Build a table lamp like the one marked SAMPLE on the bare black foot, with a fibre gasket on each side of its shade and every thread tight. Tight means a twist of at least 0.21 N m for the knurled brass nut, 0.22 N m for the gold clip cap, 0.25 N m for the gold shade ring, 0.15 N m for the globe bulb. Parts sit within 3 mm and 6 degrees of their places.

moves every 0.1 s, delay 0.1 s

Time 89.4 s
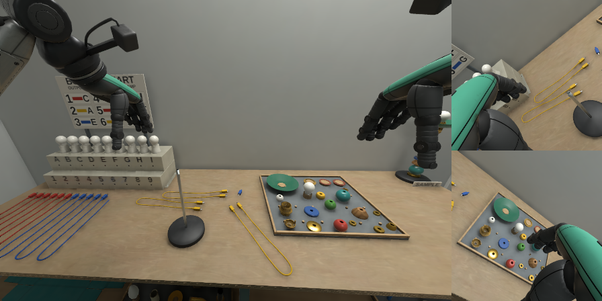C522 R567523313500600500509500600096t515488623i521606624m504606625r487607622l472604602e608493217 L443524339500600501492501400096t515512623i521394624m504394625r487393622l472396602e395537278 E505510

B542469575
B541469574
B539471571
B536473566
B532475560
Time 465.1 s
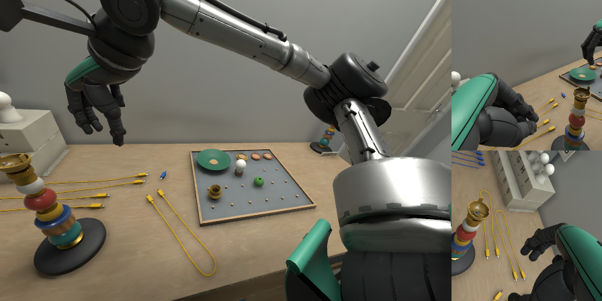C534 R451540317499600500412499548053t515513624i524581626m506581625r490540566l479539560e554509324 L382537279558579521500525403000t514457624i522448626m504448625r488449622l472447609e389554190 E459524

R547499525500510499500e542515493
R547500525500510499500e539517491
R547500525500511499500e538516488
R546501525500511500500
R546504525500510499500
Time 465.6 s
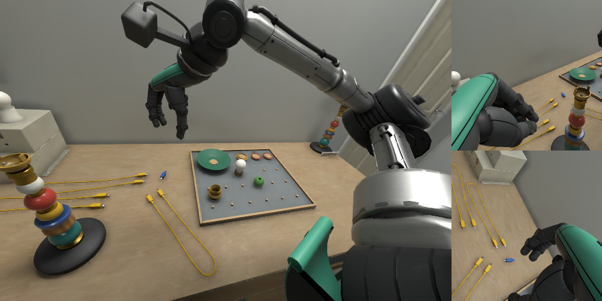C534 R479540331499600500424500565053t515513624i524581626m506581625r490540566l479539560e580520318 L382536279558579520500525403000t514457624i522448626m504448625r488449622l472447609e389554190 E459524

R544513524500509499500
R540522522500509499500
R532533517500507500500
R524542513500505500500
R516548509500504499500
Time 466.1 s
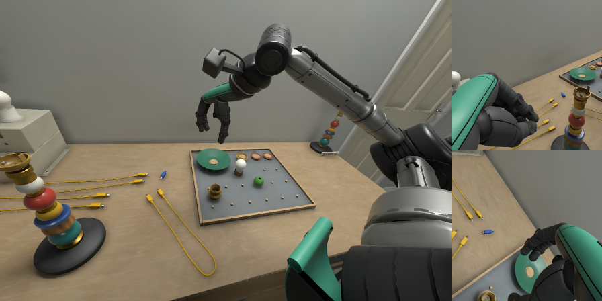C534 R498550342499600500434500575053t515513624i524581626m506581625r490540566l479539560e593530311 L382536279558579520500525403000t514457624i522448626m504448625r488449622l472447609e389554190 E459524

R509550506
R505551503500501500500
R505552503
R505552502501501500500
R504551502
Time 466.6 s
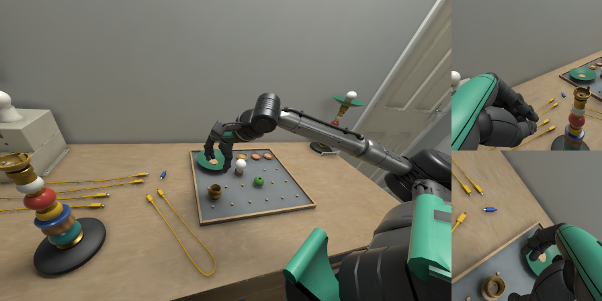C534 R504580345500600500438500578053t515512624i524581626m506581625r490540566l479539560e601538303 L382536279558579520500525403000t514457624i522448626m504448625r488449622l472447609e389554190 E459524

R503544502500501501500e502505496
R503534502500501501500e501504497
R502519501e500503499
R501506501
hold
